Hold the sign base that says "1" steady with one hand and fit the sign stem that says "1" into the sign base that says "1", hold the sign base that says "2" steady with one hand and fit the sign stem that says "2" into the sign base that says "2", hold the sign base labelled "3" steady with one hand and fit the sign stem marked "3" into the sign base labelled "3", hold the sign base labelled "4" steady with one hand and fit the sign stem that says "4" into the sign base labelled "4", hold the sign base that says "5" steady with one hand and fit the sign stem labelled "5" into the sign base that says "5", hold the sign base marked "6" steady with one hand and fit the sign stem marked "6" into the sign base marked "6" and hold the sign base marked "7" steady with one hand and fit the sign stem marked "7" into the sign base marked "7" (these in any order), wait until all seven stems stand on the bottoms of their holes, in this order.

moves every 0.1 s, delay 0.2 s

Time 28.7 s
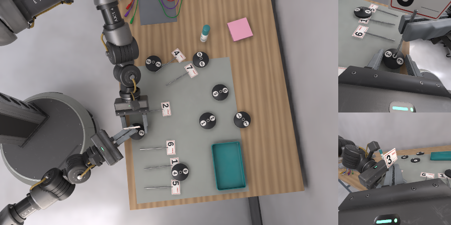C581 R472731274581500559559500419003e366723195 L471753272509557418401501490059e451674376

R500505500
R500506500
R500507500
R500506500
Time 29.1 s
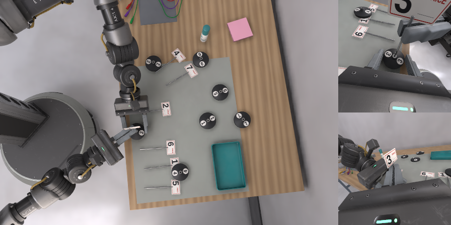C581 R472733274581500559559500419003e366723196 L471753272509557418401501490059e451674376

R500506500
R500506500
R500505500
hold
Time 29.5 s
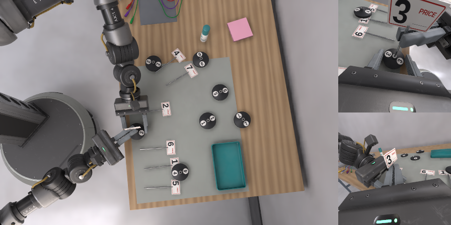C581 R472735274581500559559500419003e365724197 L471753272509557418401501490059e451674376

hold
R500500500500500500500
hold
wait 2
R500500500500500500519
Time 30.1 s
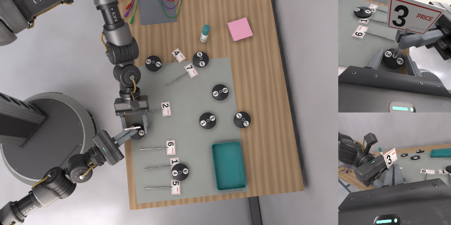C581 R472736274581500559559500419003e365724197 L471753272509557418401501490059e451674376

hold
hold
hold
R500500499
R493501494
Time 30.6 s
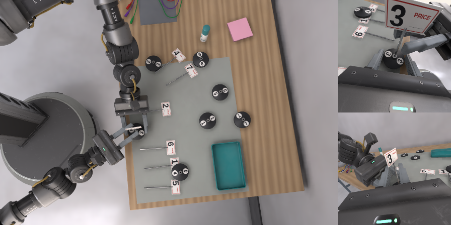C581 R472736274581500559559500419022e365724197 L471753272509557418401501490059e451674376

R484501488
R478500481502499502500
R478496478505498503500 L500500500
R486494480510496505500 L502494503
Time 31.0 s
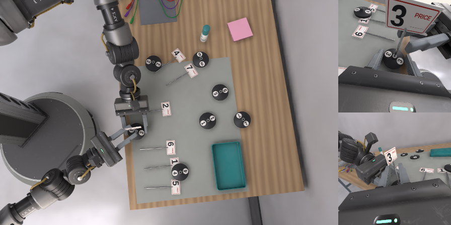C581 R470736272581500559559500419022e363726194 L471753272509557418401501490059e451674376

R493493486514495507500 L505485507500499501500
R499492489517494508500 L519482513499494500500
R501491490517494508500 L534486518500489500500
R502490489517494508500 L547494522500485500500
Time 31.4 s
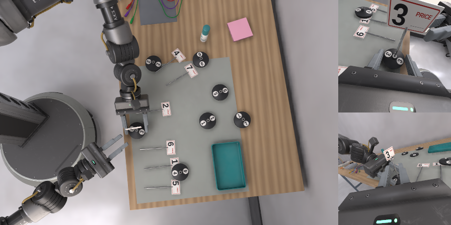C581 R464735265578498562562513422022e358727185 L472752273509558419401500489059e450673378

R503490489517494509500 L552497523500484500500
R503490488517494509500 L554499524500483499500
R503490489517494508500 L553499524500483499500
R502490489517494508500 L548499523500483499500
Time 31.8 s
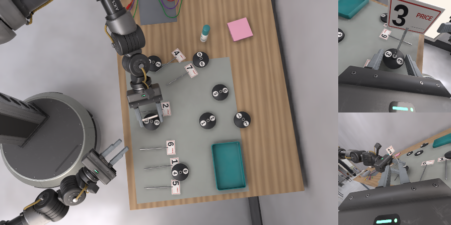C581 R464731261574492567564537433022e358727184 L488748281522557421404500473059e448671381

R503490489517494508500 L541502520500485500500
R503489489517494509500 L529508514500490500500
R503490489516494508500 L516514506
R503490489516494508500 L505514502
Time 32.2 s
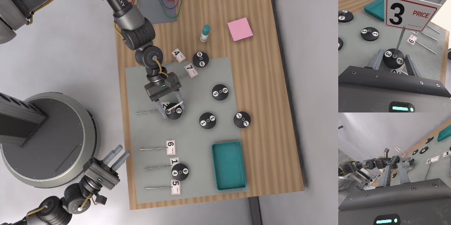C581 R466727256570485570563559450022e358727184 L507748290539558428412500452059e448671381

R503491489515495508500 L501509500
R502491491513496507500
R500494493510497505500 L499501500
R500496496506498502500
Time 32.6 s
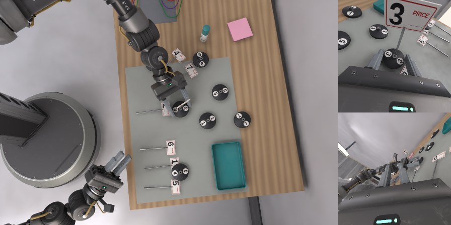C581 R467723252566477571559575469022e359726185 L511753292542557430414500449059e450673378

hold
hold
hold
L500499500500500500500
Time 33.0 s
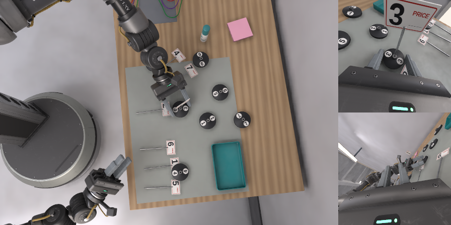C581 R467722250565474571556580478022e359727186 L511753292542557430414501449059e450674378

hold
hold
hold
L500500500500500500517
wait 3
L499497501
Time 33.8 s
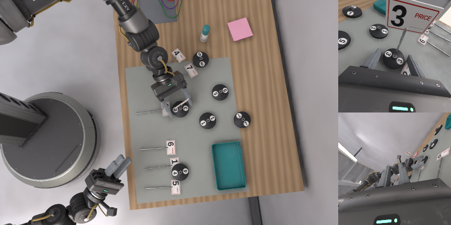C581 R467722250565474571556580478022e359727186 L511753292542557430414501449076e450673378

L495489505
L491480510500498501500
L486478513501494504500
L483481514502490507500
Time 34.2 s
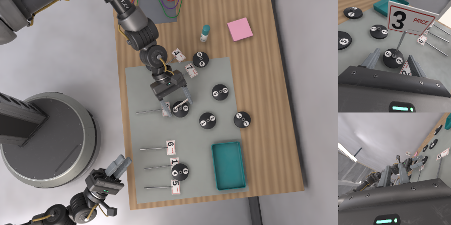C581 R467722250565474571556580478022e359727186 L510751293542557430414500449076e449673379

L480487513502487510500
L479492513503485511500
L479494512503484512500
L478494511503483512500
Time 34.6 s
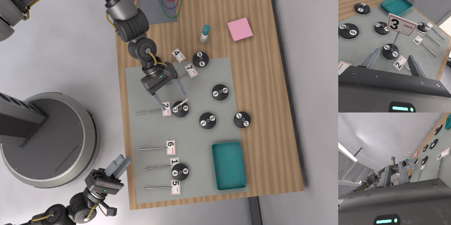C581 R467722250565473571556580478022e359727186 L503744298545563437422493437076e442668387

L477495512503483512500
L478495512503484512500
L481495512503484512500
L483496511503484512500
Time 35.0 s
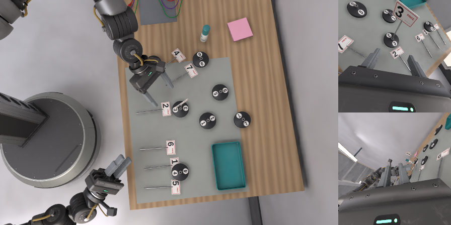C581 R467722250565474571556580478022e359727186 L495742303547573450440485421076e439666390

L487497511503484512500
L490498511504484512500
L494499510504483512500
L497500510504483512500
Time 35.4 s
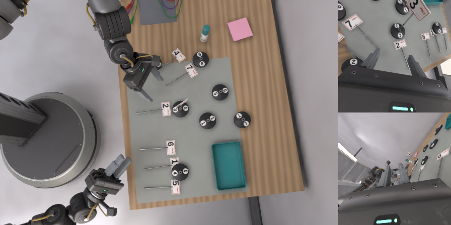C581 R467722250565474571556580478022e359727186 L488741308545582463462480410076e438664390

L500501510503483512500
L503501510503483512500
L507502509503484512500
L511503509504484513500
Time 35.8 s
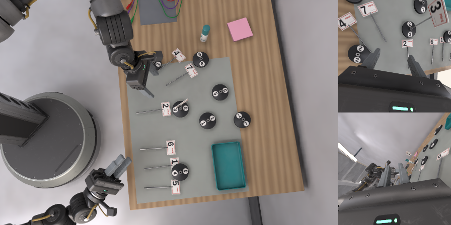C581 R467722250565474571556580478022e359727186 L487741312539588475483480403076e443665386

L515504508504484513500
L518504507503483512460
L520505508503483512460
Re499500500 L521505508503484511460e518498476
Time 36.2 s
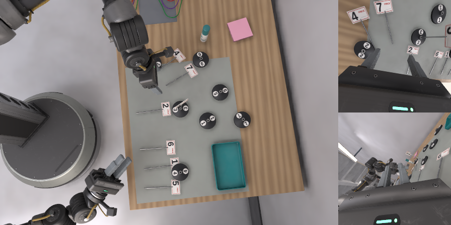C581 R467722250565474571556580478022e359727186 L492742316526596487511484402076e449666380

L522505508504484511460
L522504507504484511471
L520505507503484512500e518497471
L518505506503485510500e516493472
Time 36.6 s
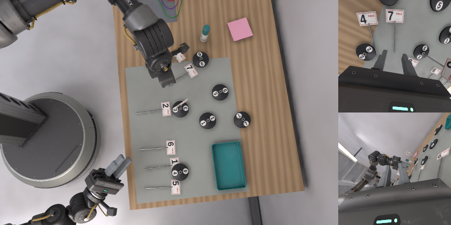C581 R467722250565474571556580478022e359727186 L499743318515599494532490406041e456665371

L513509505502489507500e511494478
L508511503502494504500e508497484
L503508501
L501503500
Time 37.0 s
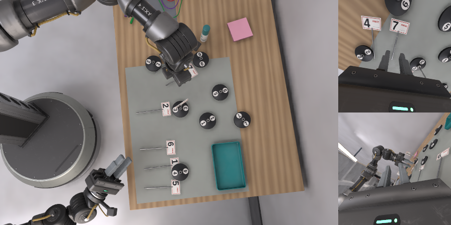C581 R467722250565474571556580478022e359727186 L507747321501600499552499414026e462664360

hold
hold
L500501500500500500494
L500508500
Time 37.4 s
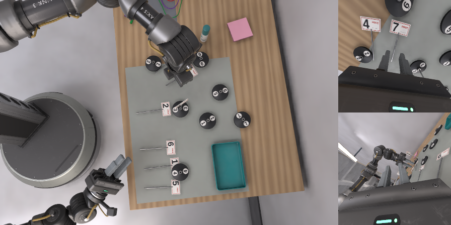C581 R467722250565474571556580478022e359727186 L507748321500600500552500415026e463664358

Re501500500 L500515500500501500494e501500498
L500519501e501501497
L500517500
L500513500
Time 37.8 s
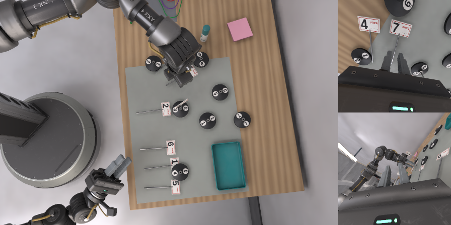C581 R467722250565474571556580478022e359727186 L507752321500600500552500414018e463664358

L500508500
L500503500
hold
hold
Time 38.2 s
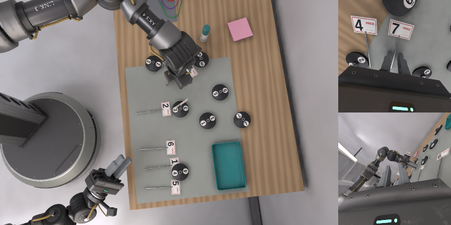C581 R467722250565474571556580478022e359727186 L507756321500600500551500414018e464665357

L499501500500500500482
hold
hold
hold
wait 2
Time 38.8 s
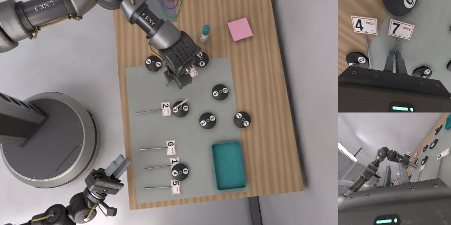C581 R467722250565474571556580478022e359727186 L507756321500600500551500414003e464665357

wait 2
L498490500
L495478499500501499500e496488508
L486472496499507497500e491483517
L476474494498513495500
